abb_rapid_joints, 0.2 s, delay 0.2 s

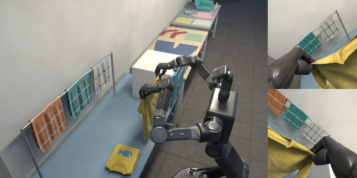R joints 107 43 -67 114 -117 91 -119, 485 -137 501, 34 4 -94, 94 9 34, 0, tips 15 39 125, 21 51 126, 4 48 126, -13 47 122, -28 49 109. L joints 92 35 -47 114 53 -105 53, 484 138 502, 34 -3 -94, -94 8 -34, 0, tips 12 -45 123, 22 -50 126, 4 -54 127, -13 -47 122, -28 -49 109. Torso joints 337. Base. Camera 24 1291 1439, 34 -74 -58, -91 -41 -2
T_ROB_R: MoveAbsJ [106.8,42.6,-67.0,114.2,-117.3,91.3,-118.5], vmax, fine, tool0;
T_ROB_R: g_MoveTo 0.0;
T_ROB_R: Set_thumb [15.2,39.5,124.5];
T_ROB_R: Set_index [21.2,50.8,125.8];
T_ROB_R: Set_middle [4.4,48.2,125.8];
T_ROB_R: Set_ring [-12.7,46.5,121.8];
T_ROB_R: Set_little [-28.0,49.3,109.3];
T_ROB_L: MoveAbsJ [92.1,35.0,-47.4,114.1,53.1,-104.6,53.5], vmax, fine, tool0;
T_ROB_L: g_MoveTo 0.0;
T_ROB_L: Set_thumb [12.1,-45.3,123.4];
T_ROB_L: Set_index [22.1,-50.1,125.6];
T_ROB_L: Set_middle [3.5,-53.6,127.2];
T_ROB_L: Set_ring [-12.8,-47.4,121.8];
T_ROB_L: Set_little [-28.0,-48.8,109.4];
Set_torso [337.3];
Set_base [0.0,0.0,0.0];

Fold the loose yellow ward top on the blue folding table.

T_ROB_R: MoveAbsJ [106.8,42.4,-67.0,114.2,-117.4,91.4,-118.3], vmax, fine, tool0;
T_ROB_R: Set_thumb [22.1,83.6,97.1];
T_ROB_R: Set_index [18.3,23.4,111.7];
T_ROB_R: Set_middle [5.0,34.8,117.7];
T_ROB_R: Set_ring [-12.6,47.0,121.8];
T_ROB_R: Set_little [-27.9,50.1,109.3];
T_ROB_L: MoveAbsJ [92.0,35.2,-47.2,114.2,53.1,-104.6,53.4], vmax, fine, tool0;
T_ROB_L: Set_thumb [21.3,-86.4,96.4];
T_ROB_L: Set_index [17.7,-22.8,110.8];
T_ROB_L: Set_middle [5.2,-36.3,118.1];
T_ROB_L: Set_ring [-12.8,-48.1,121.8];
T_ROB_L: Set_little [-27.5,-49.6,109.3];
Set_base [-0.1,0.0,0.0];
